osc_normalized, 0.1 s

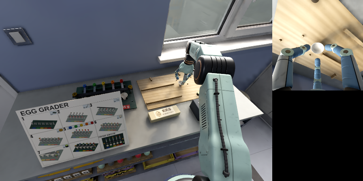R 612 -300 66, 0 0 -100, -7 100 0, 48, tips 0 -32 147, 27 16 147, -28 16 147. Base. Head -15 48. Camera 45 190 704, 65 -17 -74, -26 -97 0

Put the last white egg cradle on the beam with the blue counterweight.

[-0.001, 0.000, -0.031, 0.000, 0.000, 0.000, 0.32, 0.000, 0.000, 0.000, 0.000, 0.000, 0.000, 0.000, 0.000, 0.000, 0.000, 0.000, 0.000, 0.000, 0.000]
